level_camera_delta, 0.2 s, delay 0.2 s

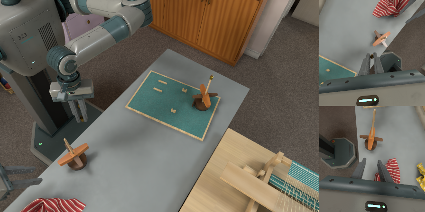R -400 857 282, 42 83 37, 66 0 -75, 44. L -245 754 467, 2 99 -13, -98 0 -18, 13. Base. Camera 998, 5 82 58, 100 -6 0

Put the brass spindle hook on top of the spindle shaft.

R500500500 L440496446499488500487 B500500500
